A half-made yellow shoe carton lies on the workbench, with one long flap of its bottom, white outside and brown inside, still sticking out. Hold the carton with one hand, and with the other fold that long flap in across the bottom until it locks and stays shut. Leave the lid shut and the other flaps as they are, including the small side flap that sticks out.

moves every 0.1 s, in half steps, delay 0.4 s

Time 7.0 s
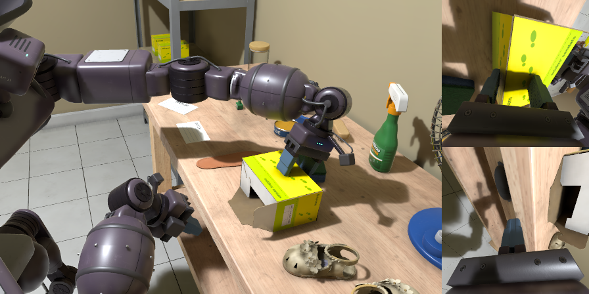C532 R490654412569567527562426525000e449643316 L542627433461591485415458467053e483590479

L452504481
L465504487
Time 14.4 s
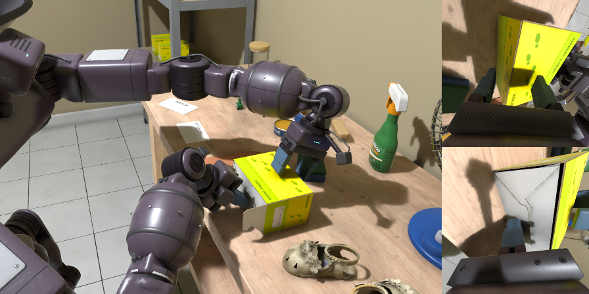C532 R516642422569567526563426524000e462635330 L541625433461591485416458467065e483589480

R452478481500500500540 L503454500
R454472483500500500540 L503450500
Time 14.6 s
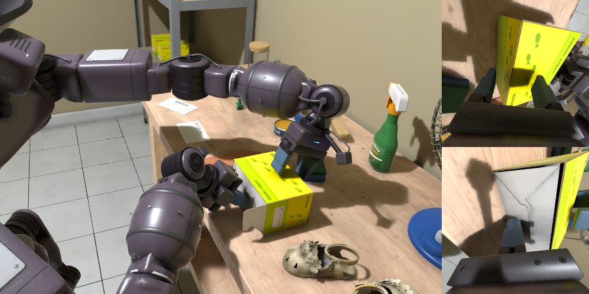C532 R515642422569567526563426524000e461635330 L541625433461591485416458467065e483589479

R461466485500500500540 L504452502
R469466489498500501540 L504458502
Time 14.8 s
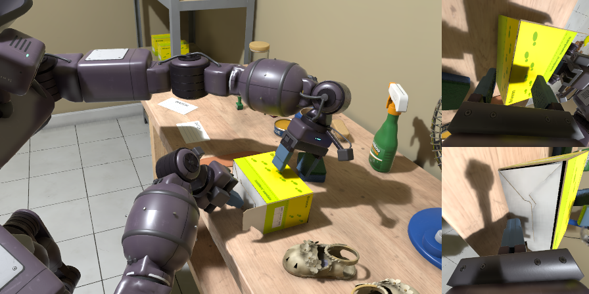C532 R511641420569567526562426524004e460635327 L542621433461591485416458467078e483587478

R478472492498500501539 L503470500
R486480495 L503480500
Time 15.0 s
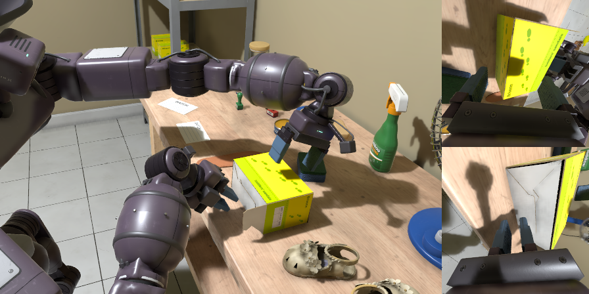C532 R506638418570567527562426524033e460634325 L542616433461591485416458467094e482584476

L500490500
R500496500 L500496500
